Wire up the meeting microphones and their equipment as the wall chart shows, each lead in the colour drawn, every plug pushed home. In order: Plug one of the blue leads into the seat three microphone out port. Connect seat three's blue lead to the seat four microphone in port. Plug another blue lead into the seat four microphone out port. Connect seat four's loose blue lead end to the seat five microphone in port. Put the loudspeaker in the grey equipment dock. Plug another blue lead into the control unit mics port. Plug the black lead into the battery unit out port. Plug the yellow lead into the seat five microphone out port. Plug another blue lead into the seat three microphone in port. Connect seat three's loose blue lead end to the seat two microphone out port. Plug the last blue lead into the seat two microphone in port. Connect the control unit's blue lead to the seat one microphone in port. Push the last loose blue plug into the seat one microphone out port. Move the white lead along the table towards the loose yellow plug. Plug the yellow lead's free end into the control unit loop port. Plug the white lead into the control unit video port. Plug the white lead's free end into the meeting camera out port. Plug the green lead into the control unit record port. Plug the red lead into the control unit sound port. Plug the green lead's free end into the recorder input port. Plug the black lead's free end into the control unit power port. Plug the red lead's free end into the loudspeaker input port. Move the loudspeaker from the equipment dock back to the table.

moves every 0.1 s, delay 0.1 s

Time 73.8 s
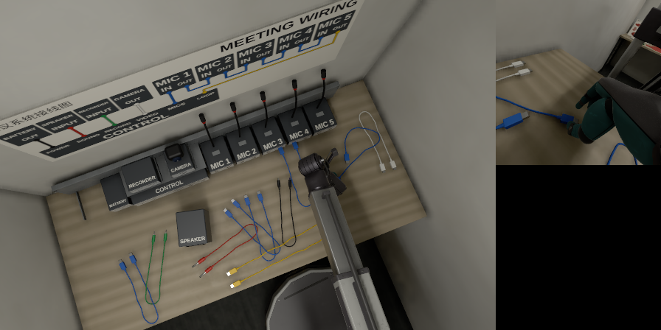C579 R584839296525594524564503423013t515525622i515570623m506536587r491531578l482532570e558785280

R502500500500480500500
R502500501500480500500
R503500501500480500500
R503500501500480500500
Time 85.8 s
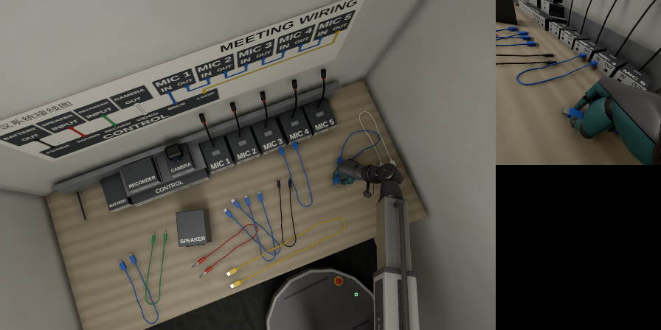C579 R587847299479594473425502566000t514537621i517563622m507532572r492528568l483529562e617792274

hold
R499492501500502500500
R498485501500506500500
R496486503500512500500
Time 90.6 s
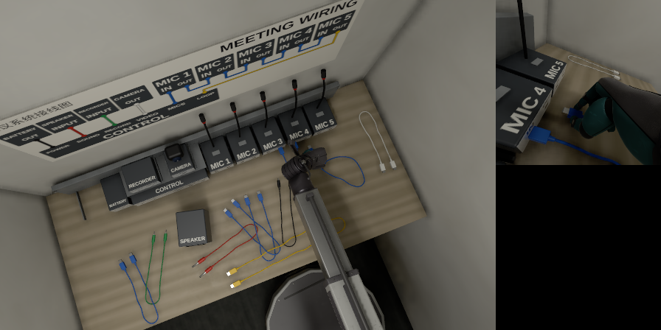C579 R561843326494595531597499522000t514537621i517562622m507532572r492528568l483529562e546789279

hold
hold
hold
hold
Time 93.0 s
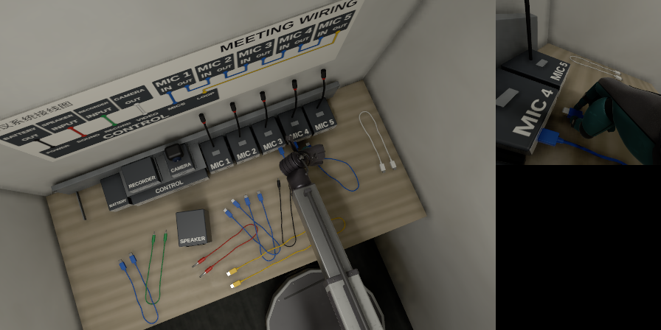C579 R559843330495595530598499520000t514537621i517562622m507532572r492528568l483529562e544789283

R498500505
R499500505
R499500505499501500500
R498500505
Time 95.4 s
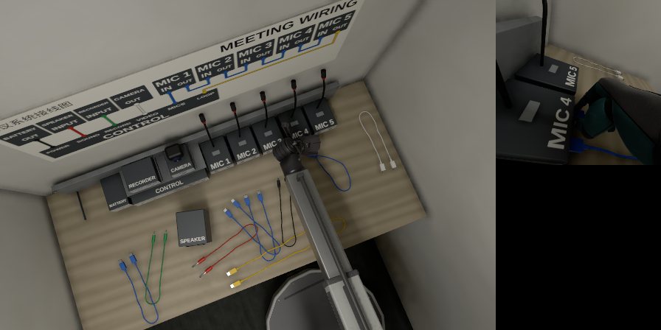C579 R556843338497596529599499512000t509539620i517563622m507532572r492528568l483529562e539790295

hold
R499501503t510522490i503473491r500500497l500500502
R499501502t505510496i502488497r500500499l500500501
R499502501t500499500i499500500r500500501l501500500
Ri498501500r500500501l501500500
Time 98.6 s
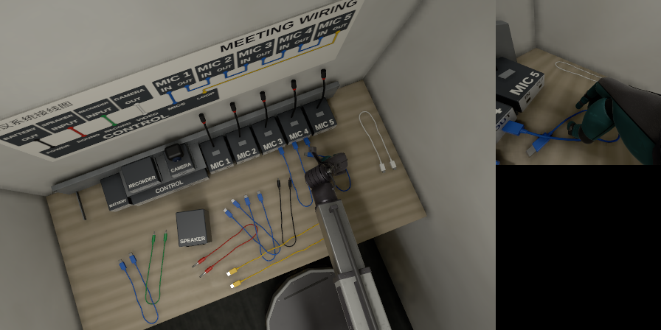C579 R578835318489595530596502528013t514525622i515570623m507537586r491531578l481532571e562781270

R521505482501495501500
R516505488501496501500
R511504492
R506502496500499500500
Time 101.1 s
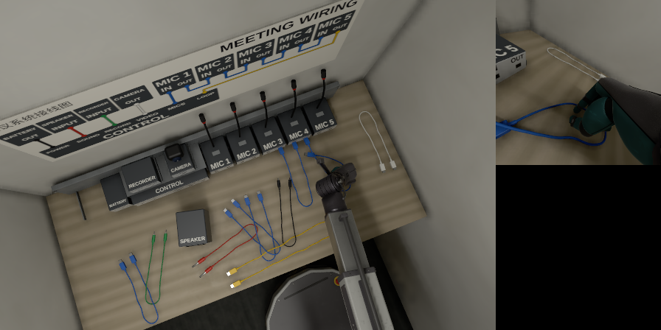C579 R587844309492598519593501536000t515537622i516558622m506536586r491531578l481532570e571787263

R500506501
R500506501
R500506501
R500505501
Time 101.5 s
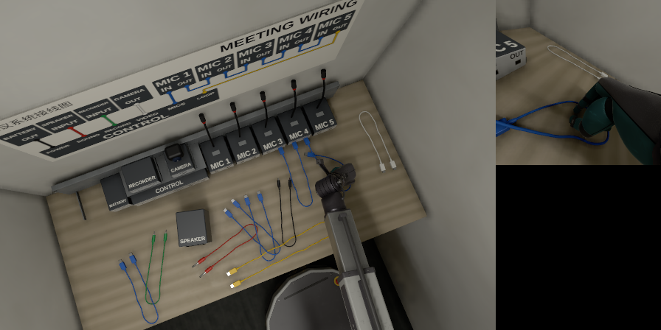C579 R587846309492598519593501536000t515537622i516558622m506536586r491531578l481532570e571789263

R500505501
R500505500
R500500500
hold
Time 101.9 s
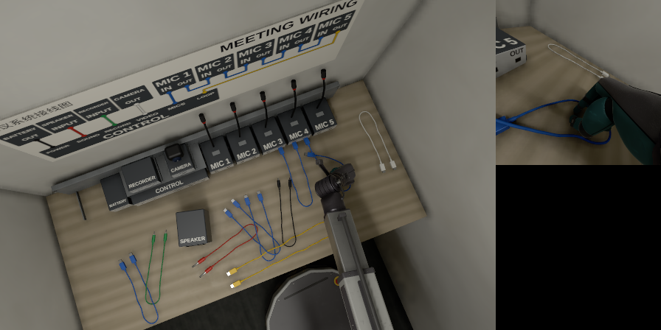C579 R587847309492598519593501536000t516538621i516558622m506536586r491531578l481532570e571790263

hold
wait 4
R505501502
R512501503
R518501504
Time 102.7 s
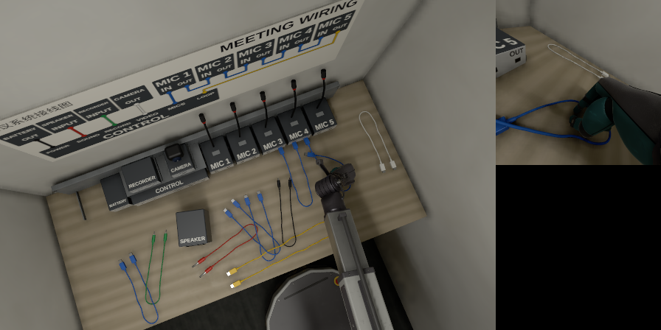C579 R588847309492598519593501536000t515537622i516558622m506536586r491531578l481532570e573790264

R522501504
R523501504
R524501503
R523501499t499500500
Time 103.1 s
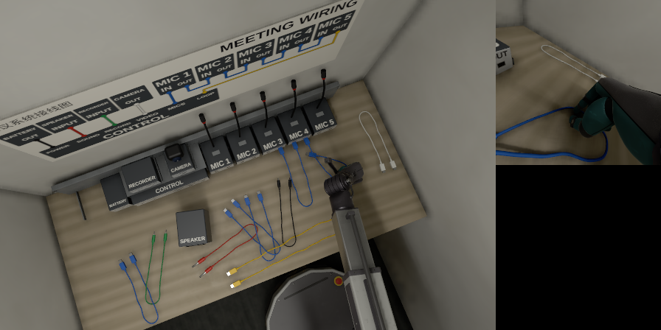C579 R597847311492598519593501536000t515537622i516558621m506536586r491531578l481532570e581790265

R522501494t499500501
R519501489
R517501485
R515502482
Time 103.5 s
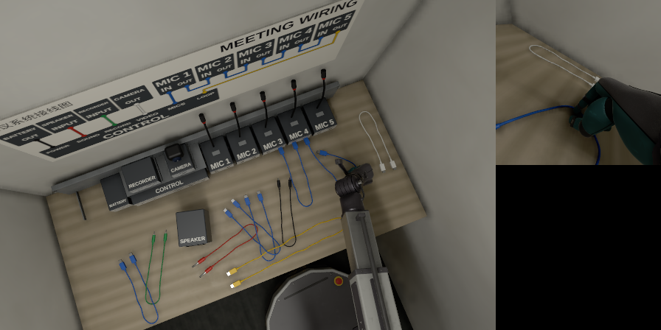C579 R605847309492598519593501536000t516537622i516558621m506536586r491531578l481532570e586790262

R513502480t498500500
R511502479
R509502478
R507501478t497499500i500501500
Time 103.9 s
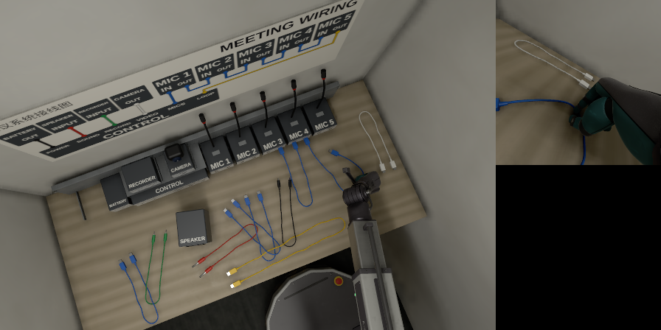C579 R611847300492598520593501536000t516538622i516558621m506536586r491531578l481532570e592789252

R505501477
R504502477
R503502477
R503501478t498501499i499505501
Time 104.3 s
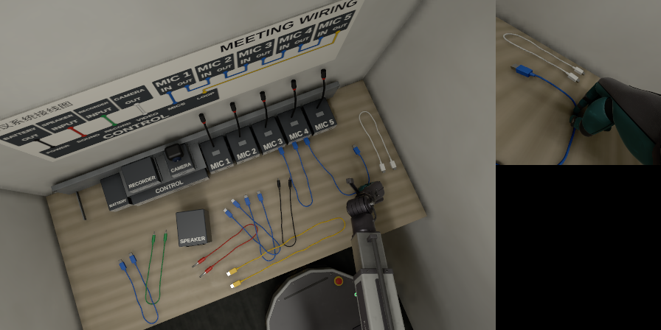C579 R613847290492598520593501536000t515538622i517558621m506536586r491531578l481532570e594789243

R502501479t501513495i500496499m500499498r500500497l501500499
R501501487t503524489i502484495m500498496r500499496l502499496
Rt505530485i505474490m500498496r500499496
Rt499493502i500503501m500500501r500500501l500501502
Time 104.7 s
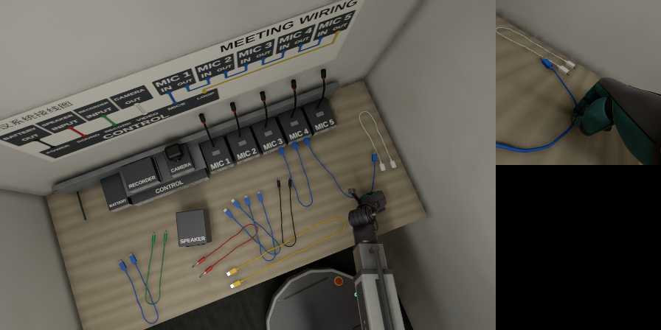C579 R614847283492598520593501536000t516544620i517556621m506537585r491531576l482532569e594789237

Rt498491503l500501502
R500500501t498489503m500500501
R500493499t498490503m500500501l500501502
R500484497t498491502
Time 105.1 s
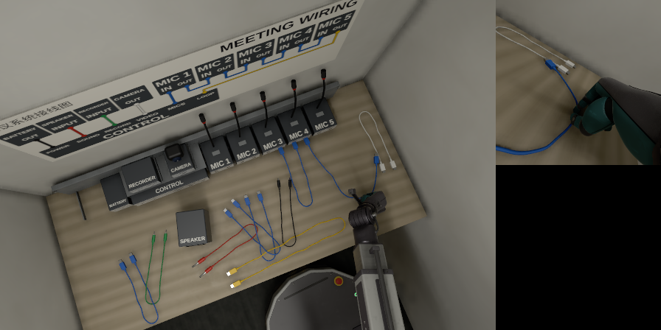C579 R614847283492598519593501536000t516539621i517558622m506537586r491531578l482532569e594788237

R501477497t499498501
R501474497t500503499
R500475499
R500479500t501503499
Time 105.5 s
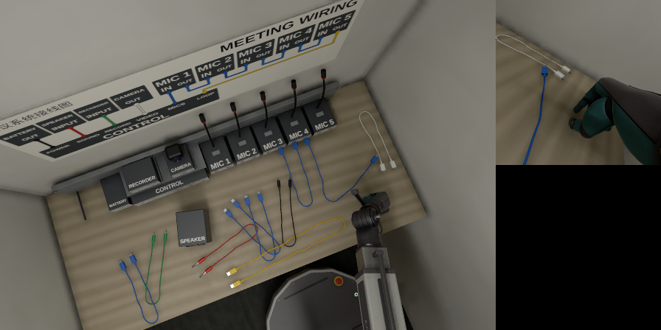C579 R615837281492598519593501536000t514535623i517559622m506537586r491531578l481532570e595779235

R500487501
hold
hold
hold
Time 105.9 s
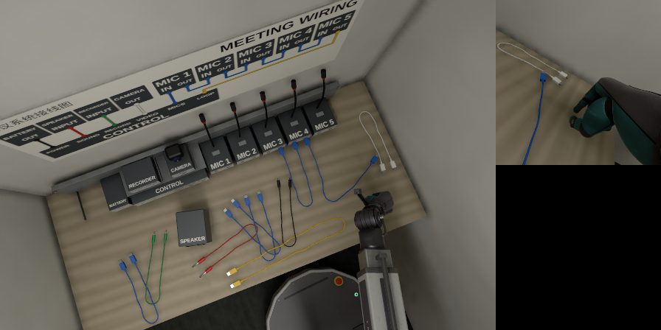C579 R615832281492598519593501536000t515537622i517559622m506537586r491531578l481532570e595776235

hold
R502500512500502500500t500499500i499501500
R504500523500505500500t500495500i499505501
R504500526501511500500t500492500i499508501
R503501523502516500500t500490500i499510501
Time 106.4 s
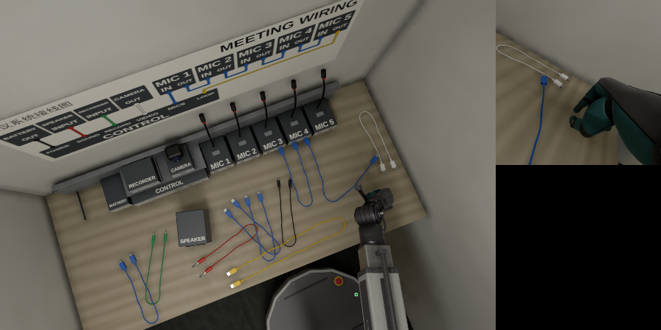C579 R616832287493598520595501531000t515534622i516561622m506537586r491531578l481532570e594777243

R503501520503519501500t500492500
R503501520503520501500
R503501520503519500500
R502502520503519500500
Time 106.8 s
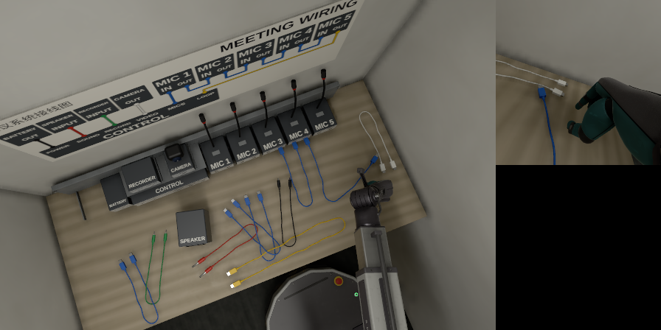C579 R617833295497597524600501508012t515526622i515569623m506537586r491531578l481532570e592778253

R502503520503520500500
R502504520502520500500
R502506520502519500500
R502508519502519499500
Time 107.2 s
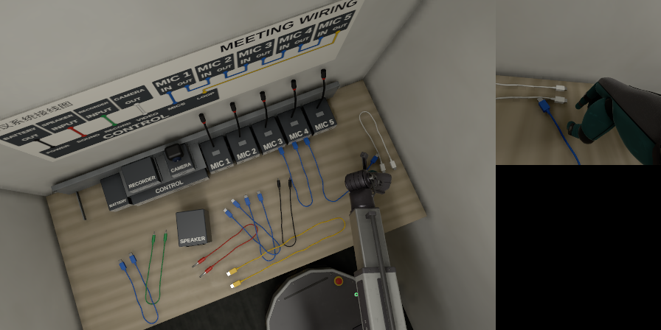C579 R618834304505596528597502476013t515525622i515570623m506537586r491531578l481532570e589780271

R502510518503520499500
R502511517503519499500
R502510516502518499500
R502509514501515499500
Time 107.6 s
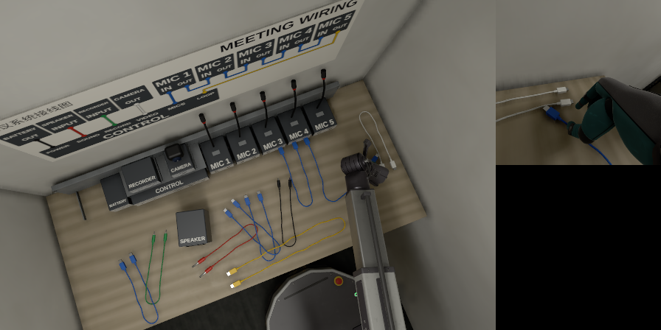C579 R619838311515594530587502450013t515525622i515570623m506537586r491531578l481532570e588785285

R501505508501509500500
hold
hold
hold
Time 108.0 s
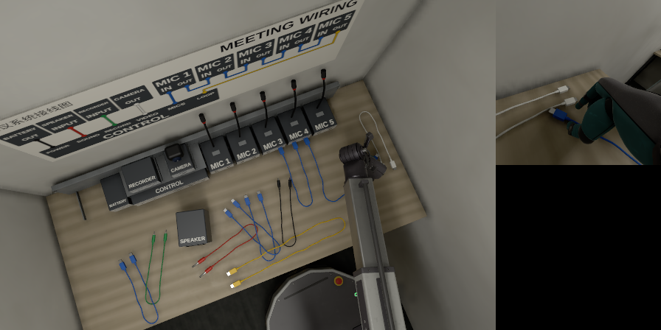C579 R620840314518594529581502441013t515525622i515570623m506537586r491531578l481532570e588786289

hold
R500501502
R501502503
R503503504
R503503504
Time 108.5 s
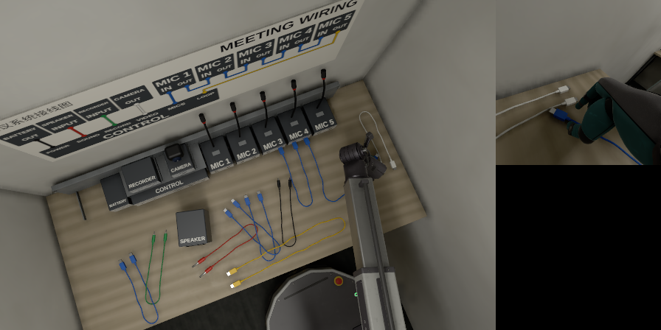C579 R620840315518594529581502441013t515525622i515570623m506537586r491531578l481532570e589787290

R503502505
R502502505
R502503505
R502503504
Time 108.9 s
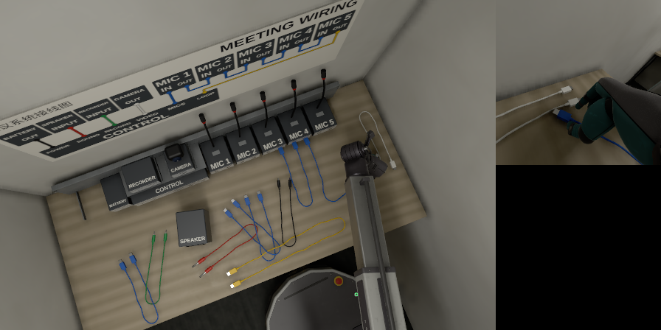C579 R622841316518594529581502441013t515525622i515570623m506537586r491531578l481532570e590788292

R503503504
R503503504
R502503505
R502503505
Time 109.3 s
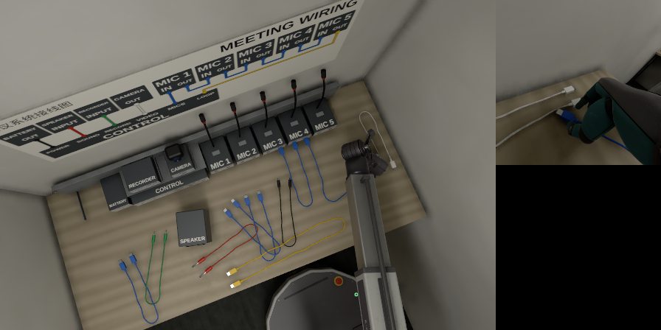C579 R623843318518594529581502441013t515525622i515570623m506537586r491531578l481532570e591789294

R502504504
R502504503
R501505502
R500505501
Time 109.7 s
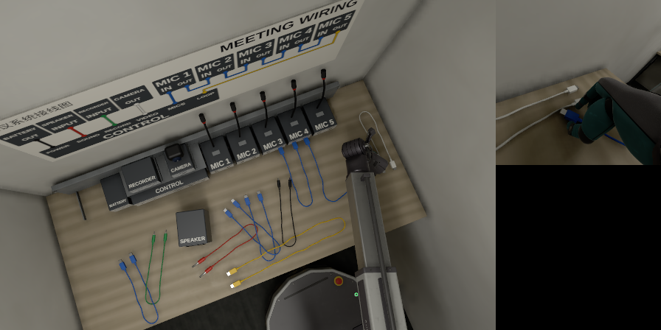C579 R623844319518594529581502441013t515525622i515570623m506537586r491531578l481532570e591790295

R500505500
R500506500
R500505500
R500504500
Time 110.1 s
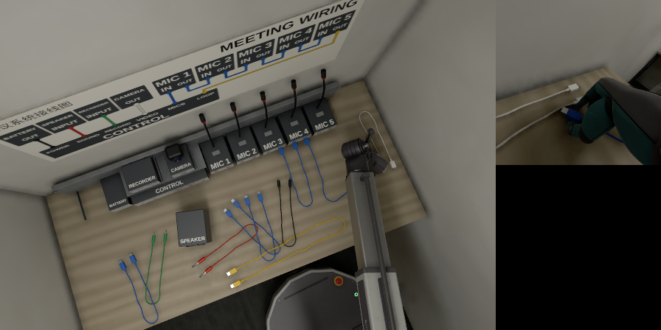C579 R624846320518594529581502441013t515525622i515570623m506537586r491531578l481532570e591793295

R500503500
R500503501
hold
hold
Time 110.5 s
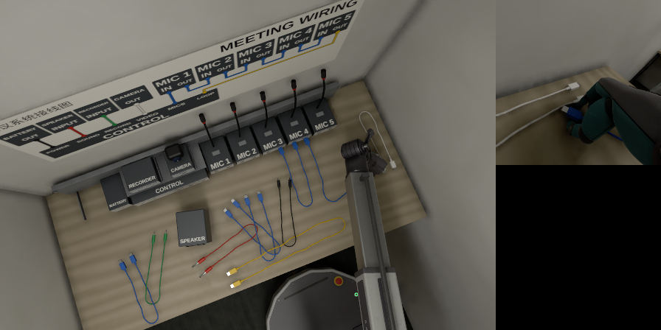C579 R624847320518594529581503441013t515525622i515570623m506537586r491531578l481532570e591793295

hold
R501500500
R502498499
hold
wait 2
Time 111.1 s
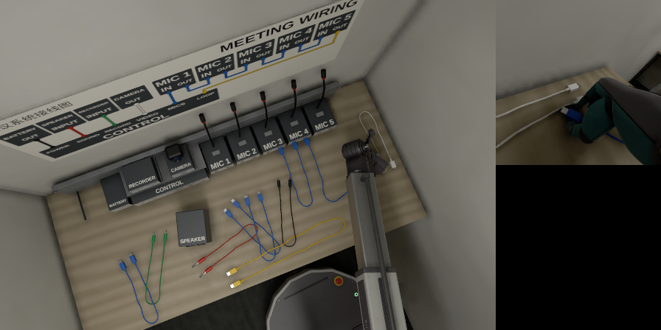C579 R624847319518594529581502441013t515525622i515570623m506537586r491531578l481532570e592793295

Rt500504500i500494499
Rt500505500i501493499
Rt500505500
Rt500505500i500499500
Rt500504500i500501500
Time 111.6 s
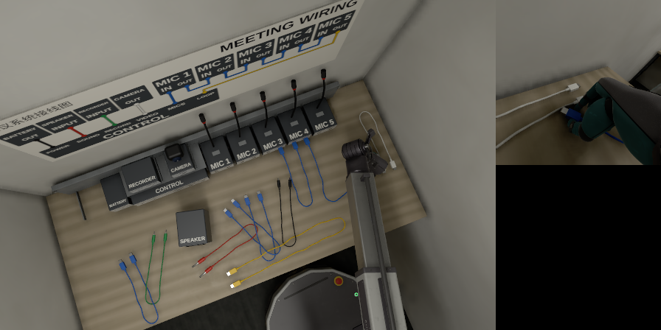C579 R624847319518594529581502441005t515530622i516563622m506537586r491531578l481532570e592793295

Rt500504500
Rt500504500i500499500
Rt500505500i500501500
Rt500502500
Rt500505498i500498500l501500500
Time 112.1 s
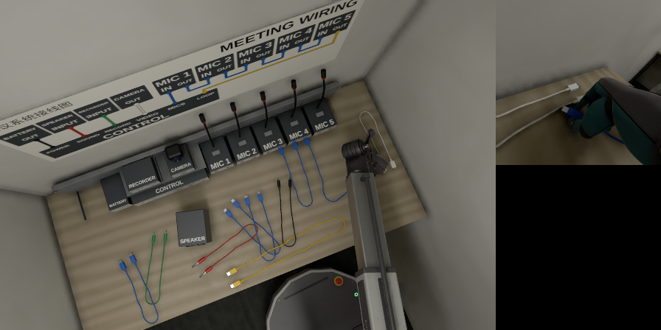C579 R624847319518594529581502441001t515535622i516565622m506537586r491531578l481532570e592793295

Rt501515493i502485496m500498497r500499496l501499498
Rt503525487i504473491m500498496l502499496
Rt503526486i505470489m500498496r500499496
Rm500498496r500499496l502500496
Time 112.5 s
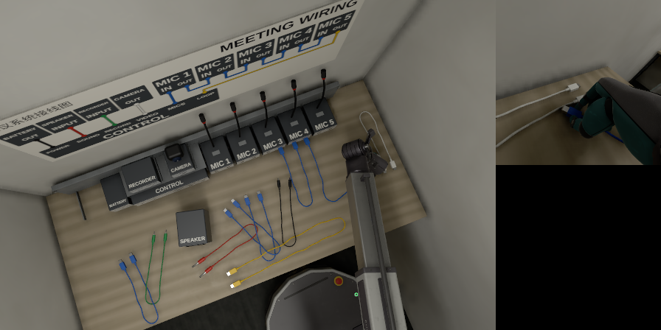C579 R624847319518594529581502441000t515538620i521563623m506535583r491530575l482531567e592793295

Rt506524488m500498496r500499496l502500496
Rt509524488m500499496r500499496
Rm501499496r500499496l501499496
Rm501499496r500499496l500499496
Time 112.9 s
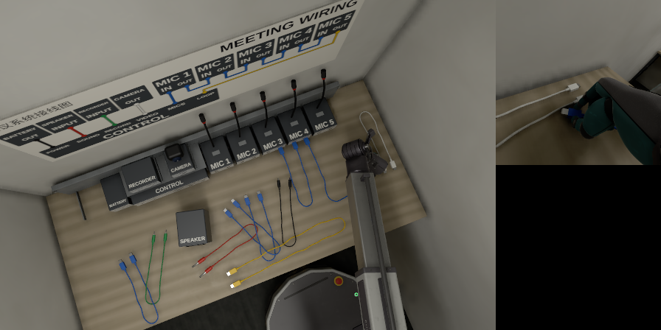C579 R624847319518594529581502441000t513538621i518563622m506534579r492529572l484531563e592793295

Rm500499496r500499496
Rm500499496r500499496l500500497
Rm500499496r500500496l501500503
Rr500500497
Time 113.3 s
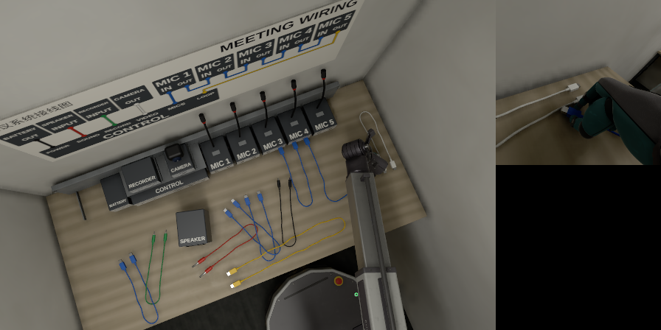C579 R624847319518594529581502441000t516537621i517563622m507532574r492528567l483530558e592793295

hold
Rl501500504
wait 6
R499489500
R496478499500498500500
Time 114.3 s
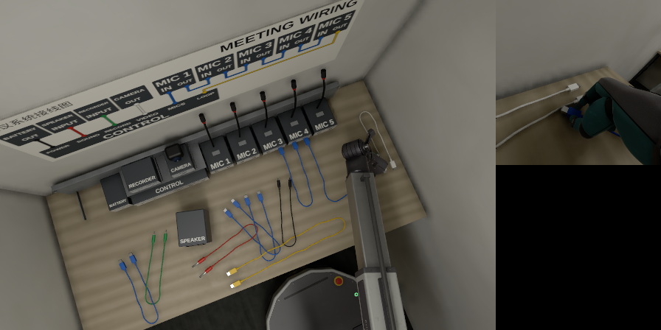C579 R624845319518594529581502441000t516537621i517563622m507532572r492528568l483530561e592791295

R488471496500491500500
R478472495499485499500
R468481495499482499500
R462489498499481500500
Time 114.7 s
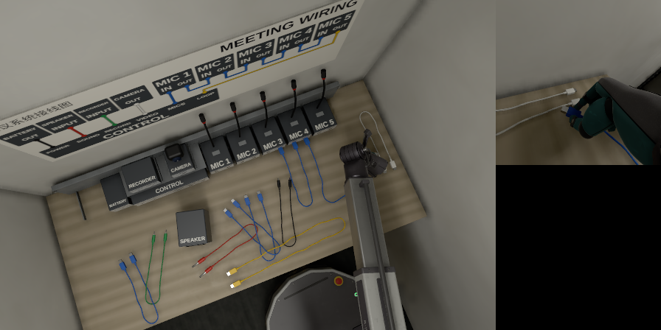C579 R616835317513594531590501457000t516537621i517563622m507532572r492528568l483530561e585782287

R460495500498480500500
R459498501498480499500
R459501501499481499500
R459502502499481500500
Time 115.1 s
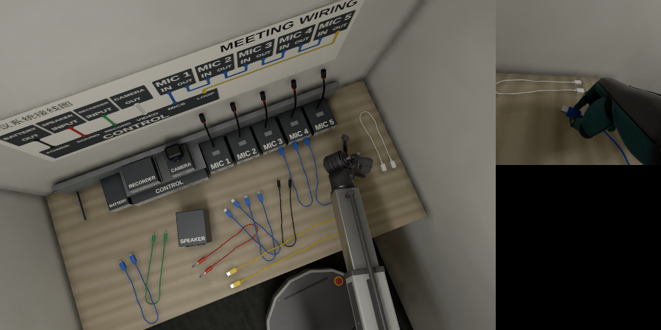C579 R601834317507595531598500480000t516537621i517563622m507532572r492528568l483530561e575781281

R460504505499480500500
R462507508499481499500
R466513515499481499500
R472518521499481500500
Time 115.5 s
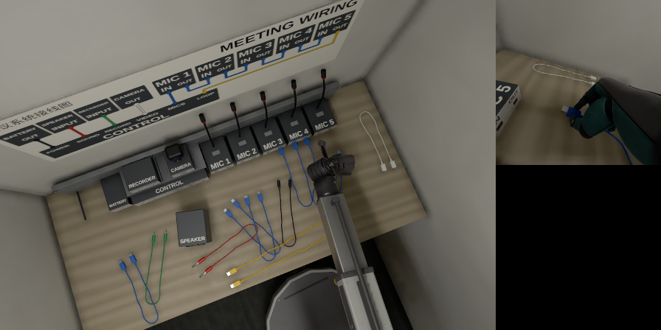C579 R584836319499595530600498508000t516537621i517563622m507532572r492528568l483530561e564782275

R480517524499484500500
R485512525500488500500
R491508522500493500500
R495505516
